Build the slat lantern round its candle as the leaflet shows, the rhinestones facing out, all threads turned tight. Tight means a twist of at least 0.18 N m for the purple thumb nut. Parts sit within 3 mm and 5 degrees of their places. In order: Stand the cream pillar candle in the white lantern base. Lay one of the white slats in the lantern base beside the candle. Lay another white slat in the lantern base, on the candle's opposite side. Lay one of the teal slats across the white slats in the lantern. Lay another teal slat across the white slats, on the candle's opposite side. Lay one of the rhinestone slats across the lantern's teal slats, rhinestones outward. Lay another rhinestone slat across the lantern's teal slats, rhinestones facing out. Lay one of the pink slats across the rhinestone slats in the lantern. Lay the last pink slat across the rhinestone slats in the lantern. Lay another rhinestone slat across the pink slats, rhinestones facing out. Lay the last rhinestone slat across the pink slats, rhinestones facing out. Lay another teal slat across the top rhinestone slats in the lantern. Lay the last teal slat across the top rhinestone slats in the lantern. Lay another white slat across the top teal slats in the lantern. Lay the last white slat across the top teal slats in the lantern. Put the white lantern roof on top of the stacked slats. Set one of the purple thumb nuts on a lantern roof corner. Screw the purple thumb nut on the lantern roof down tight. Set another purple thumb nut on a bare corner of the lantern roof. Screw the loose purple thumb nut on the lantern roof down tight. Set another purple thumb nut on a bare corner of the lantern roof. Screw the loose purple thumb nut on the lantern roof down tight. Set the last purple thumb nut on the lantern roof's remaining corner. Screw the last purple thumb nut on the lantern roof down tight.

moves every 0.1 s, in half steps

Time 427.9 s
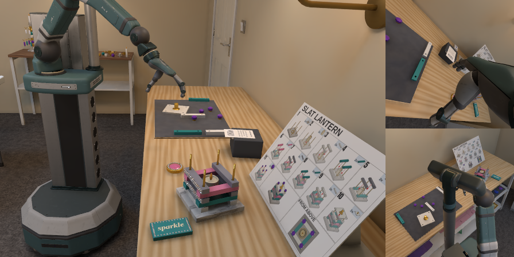C523 R476587544495598483597501476096t515475615i522619616m504620617e380495592

B427500501
B429500501
B430500501
B432500501
B433500501
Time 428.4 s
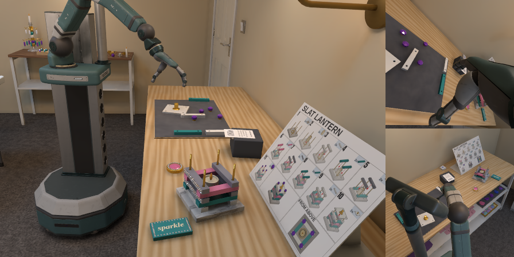C523 R477587583495598483597501476096t515475615i522619616m504620617e380495630

B435500500
B437500500
B440500500
B443500501
B445500501
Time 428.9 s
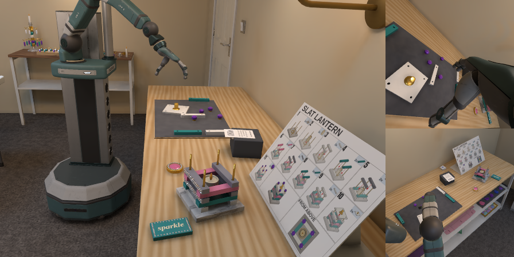C523 R477587617495598483597501476096t515475615i522619616m504620617e380495664

B448500501
B450500500
B454500500
B457500500
B460500501
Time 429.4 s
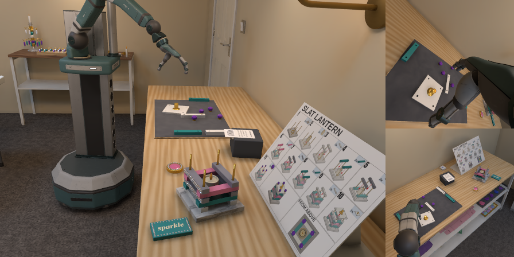C523 R477587643495598483597501477096t515475615i522619616m504620617e381495690

B463500501
B466500500
B470500500
B474500500
B478500500
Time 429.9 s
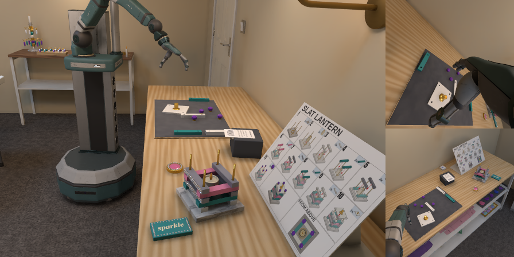C523 R478587661495598483597501477096t515475615i522619616m504620617e381495708

B481500500
B485500500
B489500500
B493500500
hold
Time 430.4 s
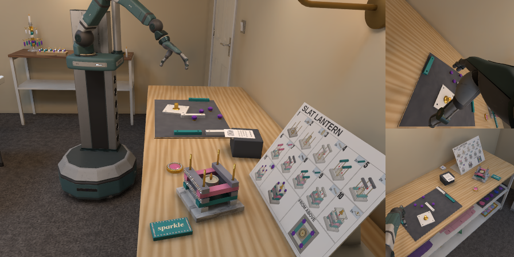C523 R478587668495598483597501477096t515475615i522619616m504620617e381495716

B499500508
B498500523
R501500502 B497500537
B497500541
R500500500 B498500532
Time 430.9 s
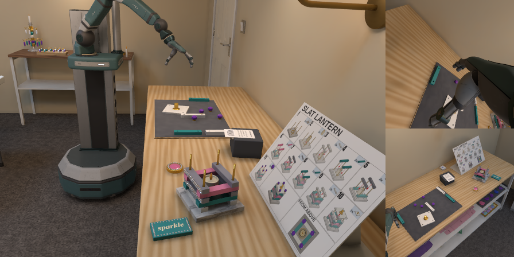C523 R485587683497598483599501486096t515475615i522619616m504620617e384495721

hold
R498500497
hold
hold
hold
